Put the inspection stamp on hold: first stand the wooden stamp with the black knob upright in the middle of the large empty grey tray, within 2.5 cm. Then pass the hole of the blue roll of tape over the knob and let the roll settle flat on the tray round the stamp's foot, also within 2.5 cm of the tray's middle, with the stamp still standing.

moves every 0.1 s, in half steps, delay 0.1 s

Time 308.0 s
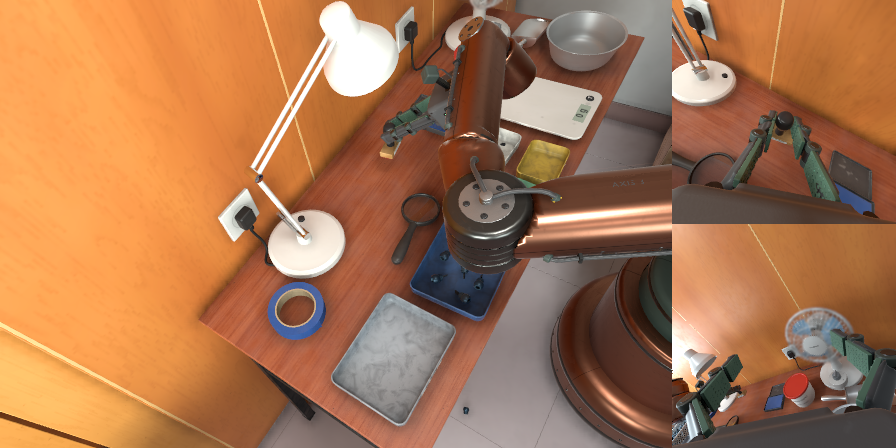C554 R620617511406507534534531589138e729686477 L501673429426563524530500595027e526621332

L487500355500486500500e507474381
L487500355500486500500e515472380
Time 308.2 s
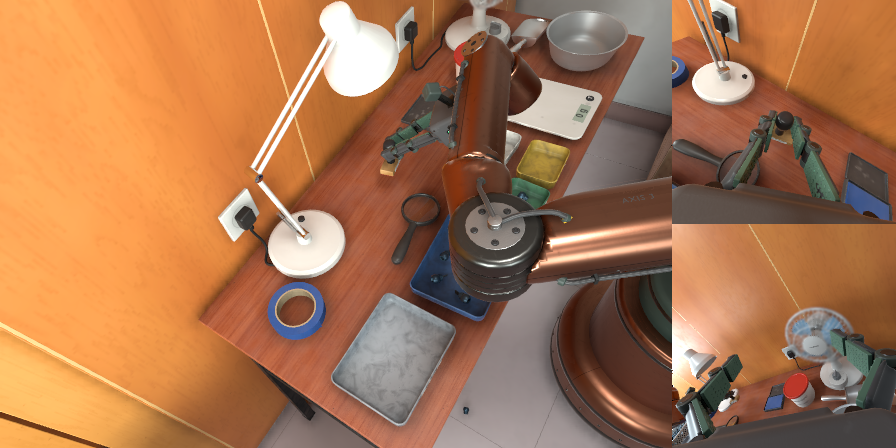C554 R620618511406507534534531589138e729686477 L500673417425563521527499596027e526620322

L487500355499486498500e522468380
L488500353497486500500e528462377
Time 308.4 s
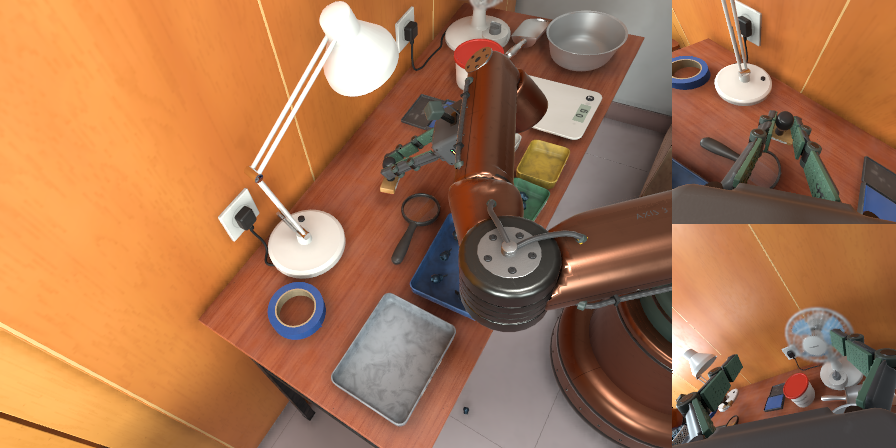C554 R620617511406507534534531589138e729686477 L499673405424563518523499597027e527617312

L487500355497486500500e536458380
L487500355498486501500e544454384
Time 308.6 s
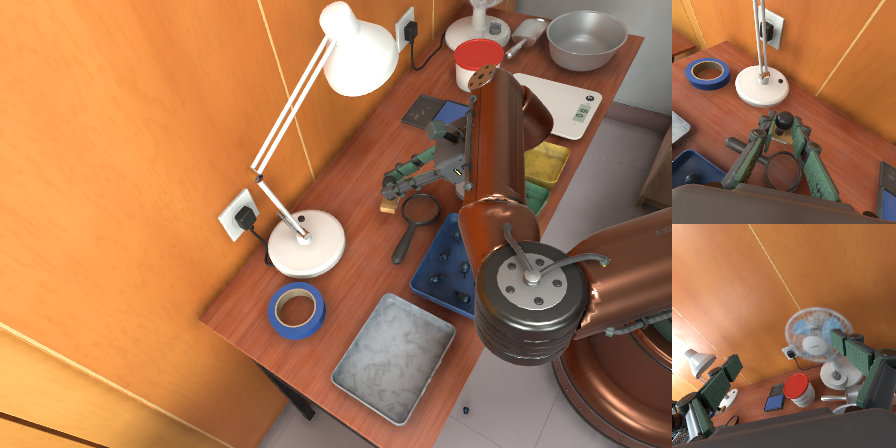C554 R620617511406507534534531589138e729686477 L498673392424563515520500598027e529614301

L488500356500486500500e552446387
L489500355500486500500
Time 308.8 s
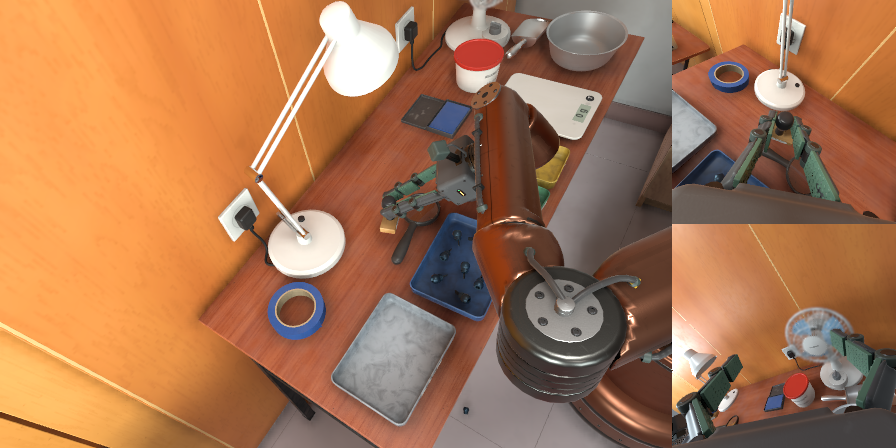C554 R620617511406507534534531589138e729685477 L497673380423563512516500599027e533610291

L489500355499486498500
L488498356499486498500
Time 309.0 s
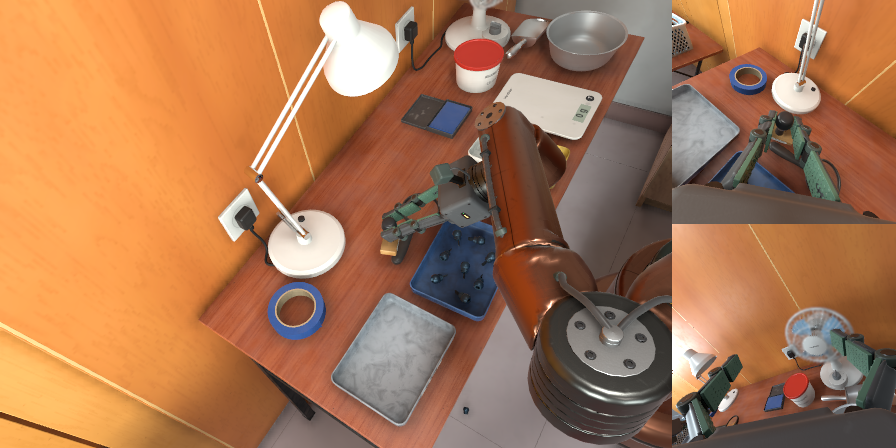C554 R620617511406507534534531589138e729686477 L497673368423563509512500599027e538606281

L488498356499486498500
L488502356500488500500
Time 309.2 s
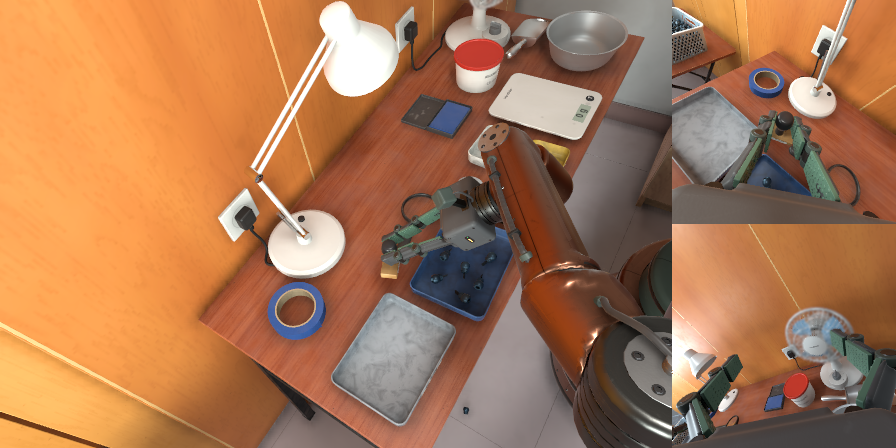C554 R620617511406507534534531589138e729686477 L496673356422563506508500600027e544600273

L489506358500488500500
L490518368500490500500
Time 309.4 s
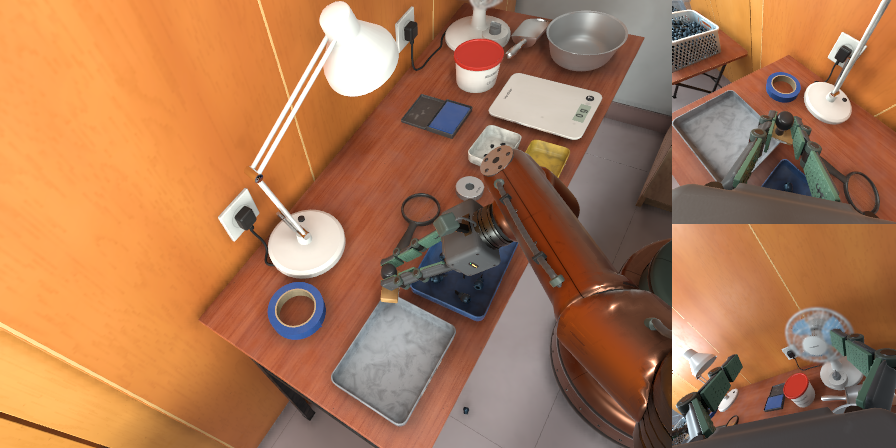C554 R620617511406507534534531589138e729686477 L495673344422563503504500600027e552594265

L491528380499492498500
L493542407
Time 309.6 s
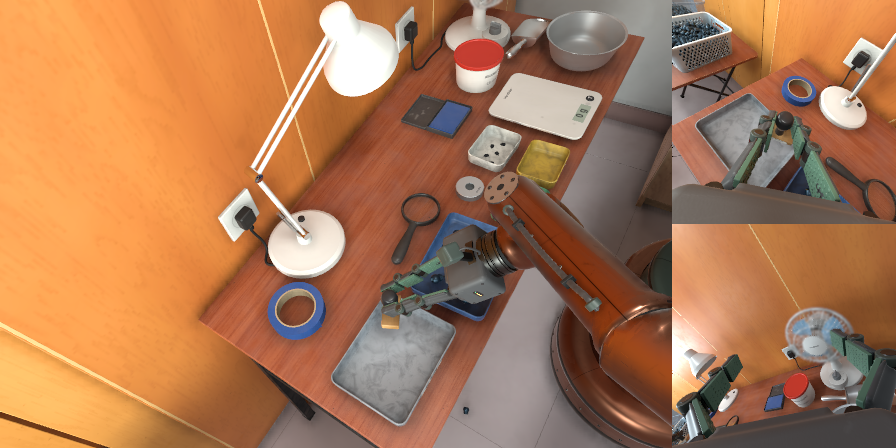C554 R620617511406507534534531589138e729686477 L494675332422563501502500600027e559587260

L496546435
L498536464
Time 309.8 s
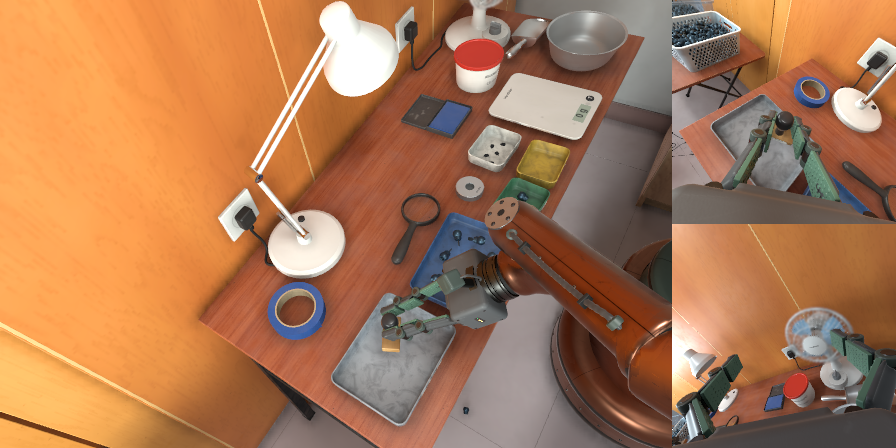C554 R620617511406507534534531589138e729686477 L494678324422563500500500600027e564584258

L500520484500498500500
hold
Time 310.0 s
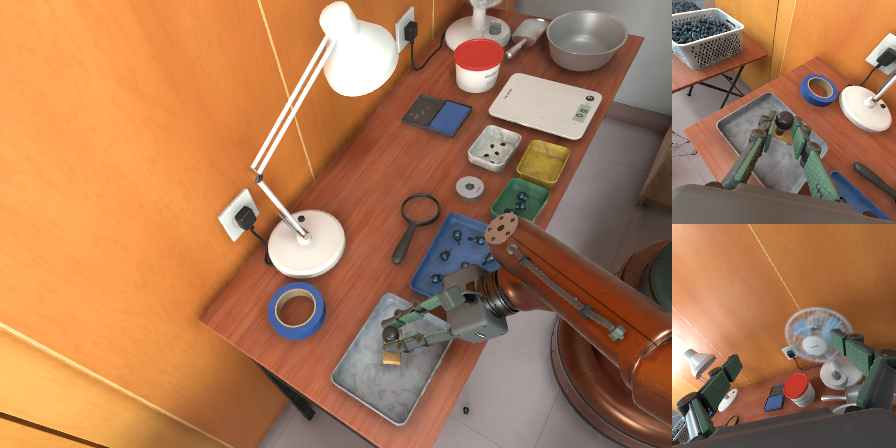C554 R620617511406507534534531589138e729685477 L493681322422563500500500600027e564583257

hold
hold
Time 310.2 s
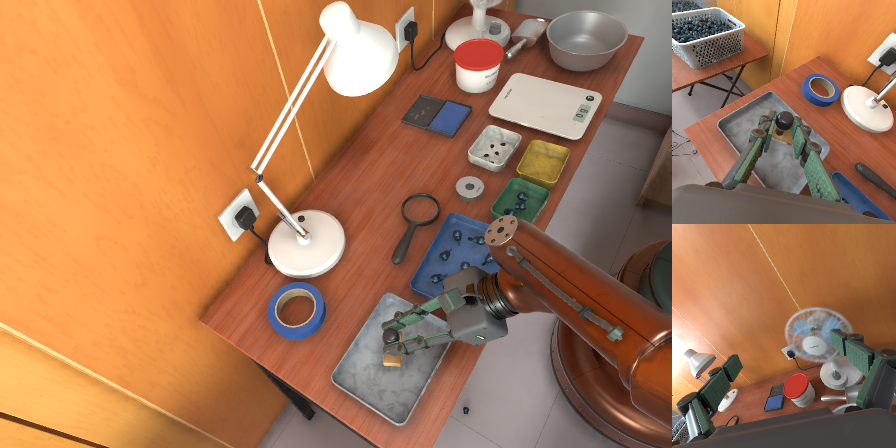C554 R620617511406507534534531589138e729685477 L493682321422563500500500600027e564584257

L500514500
L500528500
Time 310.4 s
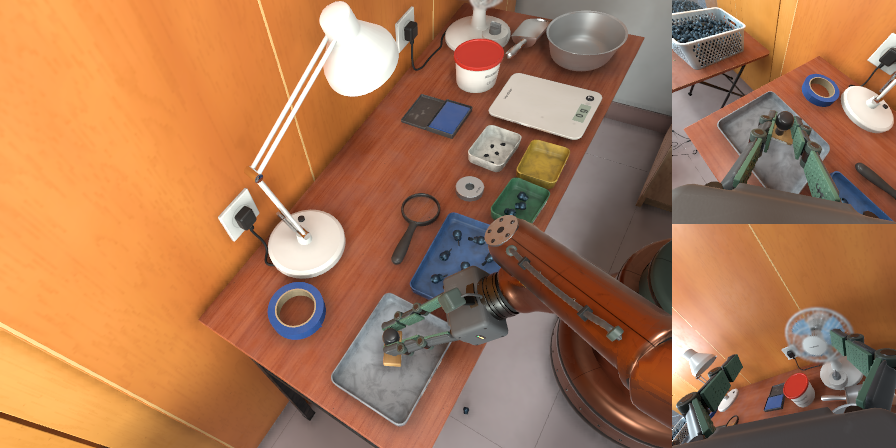C554 R620617511406507534534531589138e729685477 L493682321422563500499500600027e564584257

L499540498
L500538497
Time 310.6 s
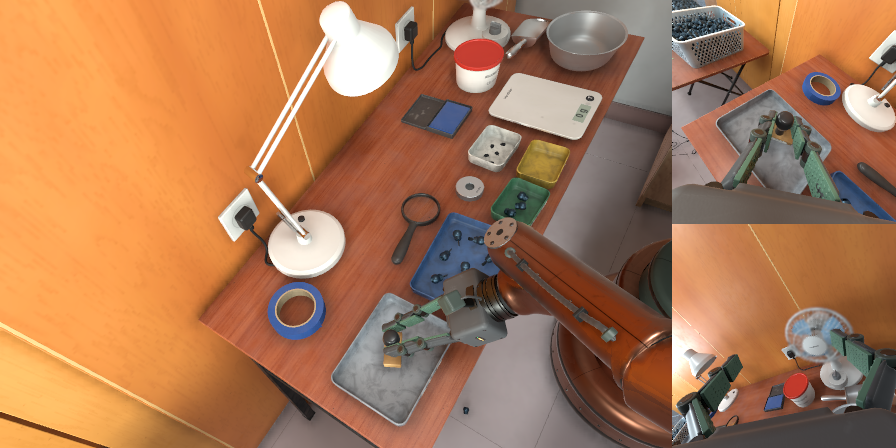C554 R620617511406507534534531589138e729685477 L493684321422563500500500600027e563585258

L502530499
L502522499
